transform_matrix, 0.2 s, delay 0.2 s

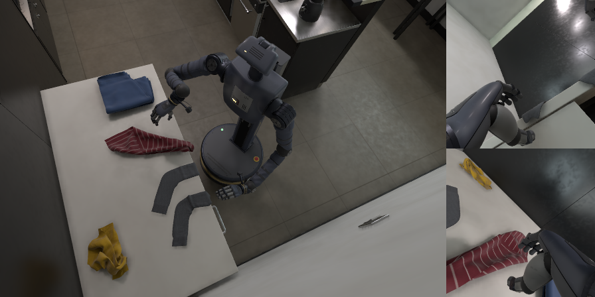R 451 -258 963, 16 -7 -99, 96 -24 17, 61, tips 15 9 124, 21 85 126, 4 85 125, -13 86 122, -28 88 109. L 492 226 775, 89 -41 -20, -19 9 -98, 69, tips 15 -5 124, 21 -89 126, 4 -89 125, -13 -89 122, -27 -88 109. Base. Camera 874 382 2252, -38 -20 -90, -67 74 11
right matrix: 0.248 0.956 0.156 0.451 0.968 -0.239 -0.073 -0.258 -0.032 0.169 -0.985 0.963; gripper: 0.061; thumb: 0.015 0.009 0.124; index: 0.021 0.085 0.126; middle: 0.004 0.085 0.125; ring: -0.013 0.086 0.122; little: -0.028 0.088 0.109
left matrix: -0.416 -0.185 0.890 0.492 -0.909 0.085 -0.407 0.226 0.000 -0.979 -0.204 0.775; gripper: 0.069; thumb: 0.015 -0.005 0.124; index: 0.021 -0.089 0.126; middle: 0.004 -0.089 0.125; ring: -0.013 -0.089 0.122; little: -0.027 -0.088 0.109
base: 0.000 0.000 0.000

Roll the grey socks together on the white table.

right matrix: 0.248 0.956 0.156 0.452 0.968 -0.239 -0.073 -0.258 -0.032 0.169 -0.985 0.963; little: -0.028 0.087 0.109
left matrix: -0.416 -0.170 0.893 0.525 -0.909 0.078 -0.409 0.206 0.000 -0.982 -0.187 0.775; gripper: 0.067; thumb: 0.015 -0.006 0.124; middle: 0.004 -0.088 0.125; ring: -0.012 -0.089 0.122; little: -0.027 -0.091 0.108
